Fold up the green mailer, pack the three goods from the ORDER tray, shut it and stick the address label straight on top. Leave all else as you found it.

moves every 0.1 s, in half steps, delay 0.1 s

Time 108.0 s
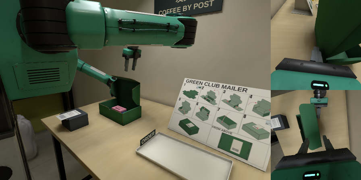C516 R489532487486598513570500571050e542484392 L479592507548550428417500445000e372516539

R436496561481500480500 L498496498500500500500
R448496549487500483500
R471498525494500491500e453486544
hold
hold
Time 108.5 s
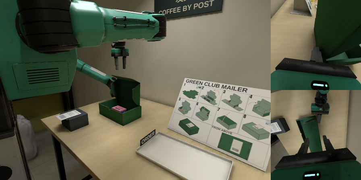C516 R475531500501600500570500571050e521477418 L479593507548550428417500445000e373517539

hold
R500528500 L493500495
R501554504500498500500 L487502494
R498554498 L491502494
R492540488
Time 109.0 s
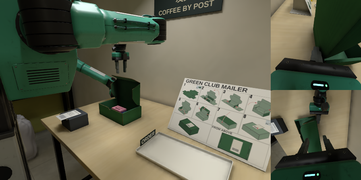C516 R476539501500600500570500572050e521481418 L478593506548550428417500445000e372517539

R480532476
R470528464e505510497
R465528459
R465526461
R465528461500500500503
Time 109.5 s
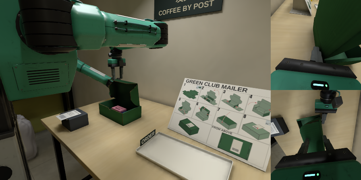C516 R469548493500600500570500572050e523485417 L478593506548550428417500445000e371517539

R464530463500500500503
R466534465503500496500
R470538466505498495500
R473542469508498491500
R476544473512500488500
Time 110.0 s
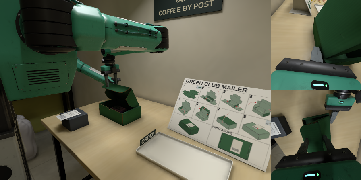C516 R461557485504600503569495572053e523489416 L478593506548550428417500445000e372517539

R483542481520500481500
R494536489525500476497
R501528496527500473500e483486517
R504522499528500471493
R504520501530500471500
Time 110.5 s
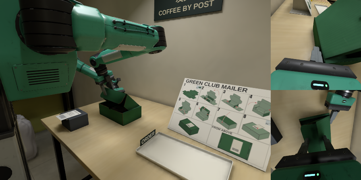C516 R458566482524594524565466568046e521490418 L478593506548550428417500445000e372518539

R504522501530500471494
R502526498528500471500e472522521
R501528496526500472495e475552514
R499534494520500479500e486570501 L499498496500500500500
R496538489510500490504e493570493 L497498493
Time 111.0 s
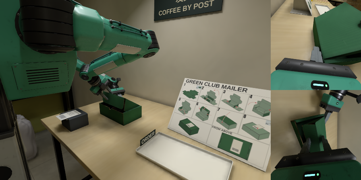C516 R457573481545576547553435555039e514494424 L478593506548550428417500444000e372517539

R492538486493502507500e505554485 L497498493500500500500
R489534484478502520520
R483526481471500527500
R482524478470500529503
R481522480470500529500
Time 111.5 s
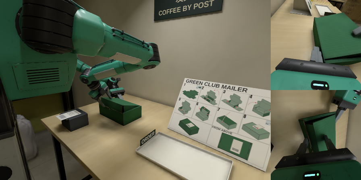C516 R454582478535587535560450563062e515506420 L478593506548550428417500444000e371517539

R485520483470500529500
R488516486472500529500
R490514488474500528500
R493506493483502517500
hold
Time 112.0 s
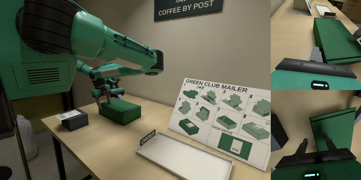C516 R451586474511599511569484571062e519512414 L478593506548550428417500444000e371517539

R499500496500500502500
hold
hold
R502468498 L504486513
R505440495500500500497e511462504 L506470532
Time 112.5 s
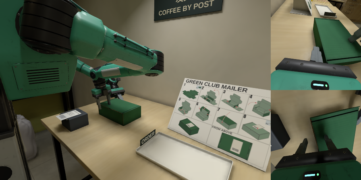C516 R450586474510599510569486571061e519513414 L478593506548550428417500444000e371517539

R523438488e524458492 L494442544
R547454478500500500491 L479418545502500500510
R578472464 L477408536507502497507
R603488452500500500491 L483414517511504494514
R616494446 L500438478524506490500e479458506
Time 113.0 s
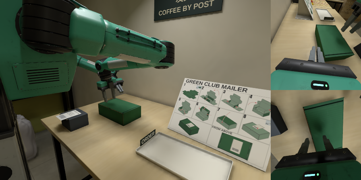C516 R463574469509599510569486571041e529505407 L475575517549552429417503445004e365509541

R616494446500500500491 L518462438537510487522
R613494448 L532476406548514482500
R613494448500500498492 L536482395553516479511
R615496448e543474402 L534484403546514480500
R613496448498500500491e537474401 L528486424537510485500
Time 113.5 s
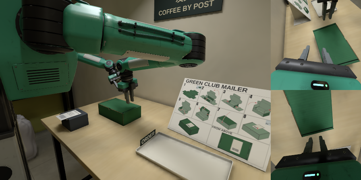C516 R495573455510599511569486571024e546500380 L481566497551568447414535462044e365500543

R613494450e528478405 L514490458522506490500
R615494450500500500493e522482404 L503496484
R613494448e515486407
R611494447500500498494e510486412
R602494454e505488430
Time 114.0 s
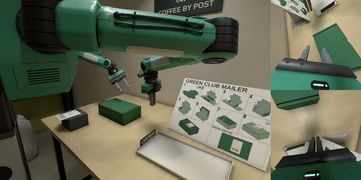C516 R527572442510599510569486571000e553494353 L484565490554571455416544470044e370498544

R582496462e502492445 L500498498
R547498478500502500500e500492476
R514498492e499500492
Re500504500
hold
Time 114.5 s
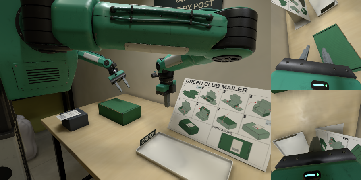C516 R541572435510599510569486571000e554492341 L484564490553571455415544470044e370497544

hold
hold
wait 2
R498500500
hold
hold
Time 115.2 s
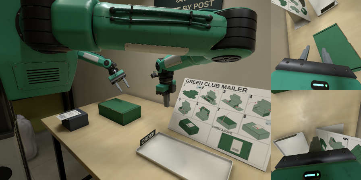C516 R541572436510599510569486571000e554492341 L484565490553571455415544470044e370497544

hold
B499499502
B495498509
B489495518
B482492528
B476490538
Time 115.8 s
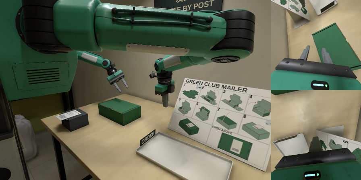C516 R539572438509599510567486573000e554492343 L480565490554571456416544468044e365497541

B471488546
B467485553
B463482561
B460480567
B457479572
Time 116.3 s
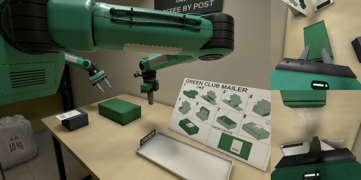C516 R518572445508599511553486584000e550492355 L451565486562571467424544453044e329497515

B454478576
B452477579
B451476580
B451476580
B452476580
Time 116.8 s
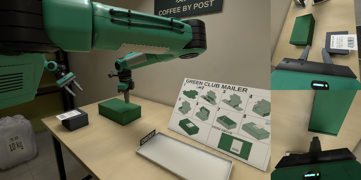C516 R485572450504599513527486595000e541492373 L408565470569571486440544433044e283497463

B454477578
B455478574
B457480570
B461482565
B465484558
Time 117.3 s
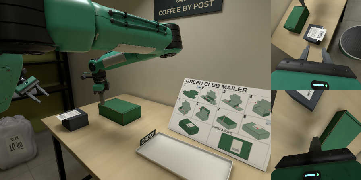C516 R452572445500599514498486599000e527492388 L373565443570571506462544419044e255497400

B470486550
B475488542
B480490534
B485493524
R500498498 B491497514
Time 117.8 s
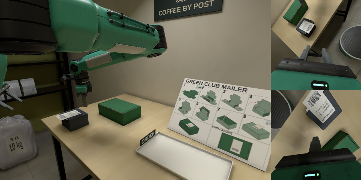C516 R432572438498599514481486597000e517492395 L355565421568571518477544413044e246497358

hold
hold
hold
hold
hold
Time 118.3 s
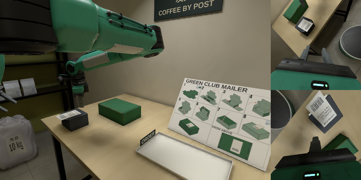C516 R429572437497599513478486597000e515492395 L353565418567571520479544413044e246497352

hold
hold
hold
L525502495512504510500
L551504489527508521500
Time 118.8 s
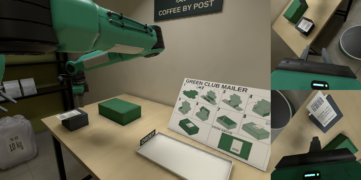C516 R429572436497599514478486597000e515492395 L353565418567571520479544413044e246497352

L568502486536510527500
L574504485540510528500
L581510493544510526500
L587516504546508525500
L585526524542504514500
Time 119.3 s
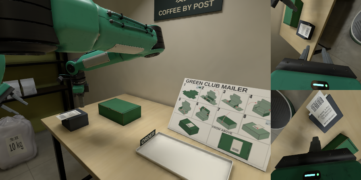C516 R429572436497599514478486597000e515492395 L370567415553576538459562433044e255503365

L578536541535502500500
L557540545524502492500
L540534538516502491500
L520520524509500494500
L506508509
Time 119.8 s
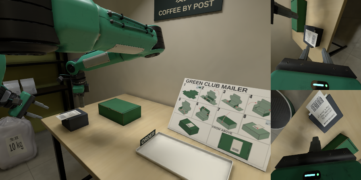C516 R430572436497599514478486597000e515492395 L389576424553563556457577453044e270522374

hold
hold
hold
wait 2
L496500499
hold
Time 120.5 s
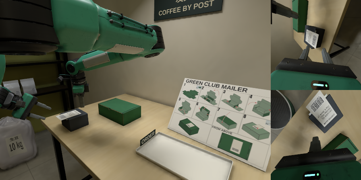C516 R430572436497599514478486597000e515492395 L390577425553562558458579454044e271524374

hold
hold
R529496518500514502500 L514516511515500486500
R559496542497530506500 L529534522529502475500
R583496558497540508500 L534540525529502473500
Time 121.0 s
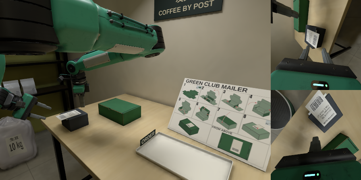C516 R432572438497599514482486597000e516492394 L390578427556557560461582458044e272528371

R595496567496544509500 L535534529525502476500
R599494569496548509500e529496477 L535522531517500485500
R599496569496548509500 L529510530509500494460
R597494571497548508500 L519500520505500497460
R597494571495548507500 L507498505502500498460
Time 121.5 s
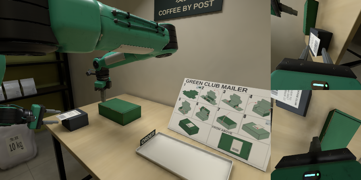C516 R457571456494599511524491597000e526492387 L400586435564535568476594475040e280548362

R597492571497548508500
R595494567497546508500e493502507 L498498498
R583496558497540508500 L498502498
R566494549499534506500
R538498525500520502500 L500502498
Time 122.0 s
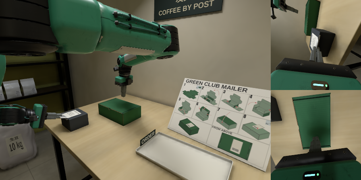C516 R482570475490599509563499578000e526493387 L401585436565533568477594476000e281549362

R511496508
R498496500
hold
hold
hold
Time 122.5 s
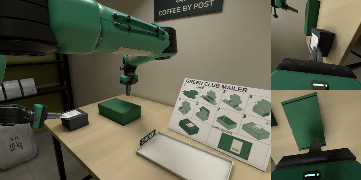C516 R487570479490599510570500572000e525494387 L401585436565533568477594476000e281549362

hold
R496496499
hold
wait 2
L492480490498500502500
L485458483
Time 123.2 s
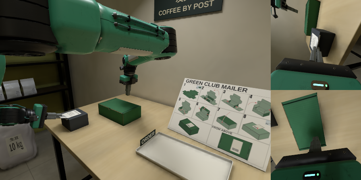C516 R487570479490599510570500572000e525494387 L401585436565534568477594476000e281549362

L480436476497500504500
L487424481497500504500
L511438504
R500500498 L541462530
L571482558502500498500
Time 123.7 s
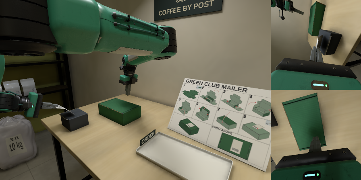C516 R487570479490599510570500572000e525494387 L400570435564536568475593474000e276538368

L592492576503500496500e594504564
L603496582503500494500e610504563
L606496585505502495500
L606498585505502495500
L606500587505500495500
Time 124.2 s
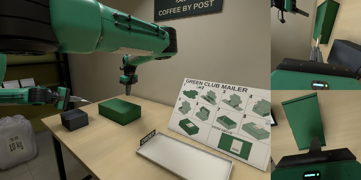C516 R487570479490599510570500572000e525494387 L427568456566532568478595477000e301539383

L606500587505500497500
L605500581505500497500
L600504563505500497500
L591516535503500496500
L574526495
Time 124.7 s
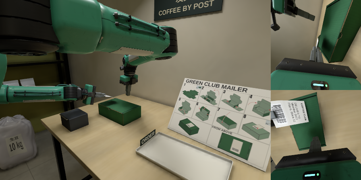C516 R487570479490599510570500572000e525494387 L456570477567527569481596481000e337538391

L556536462
L540536446
L530532449
L516518468
hold
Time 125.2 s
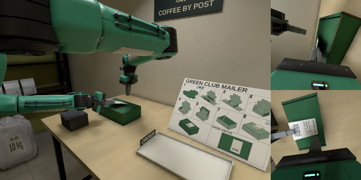C516 R487570479490599510570500572000e525493387 L469578468567526569482596481000e353546382

hold
hold
hold
hold
L499496496
hold
